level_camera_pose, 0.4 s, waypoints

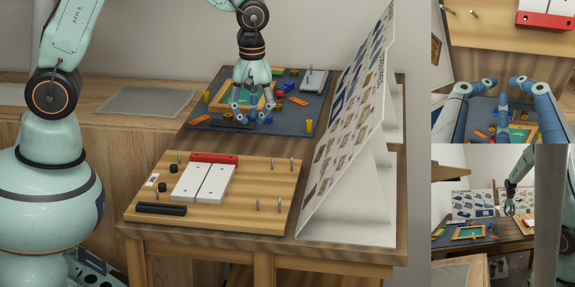R 67 669 1573, 0 100 -1, -79 0 61, 24, tips 0 -20 146, 17 10 147, -17 10 146. Base. Camera 766, -1 42 91, 100 3 0
R517667643500600499421500561024t500500500i500500500m500500500 B500500500

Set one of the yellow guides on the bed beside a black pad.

R549669665500600500404500528024
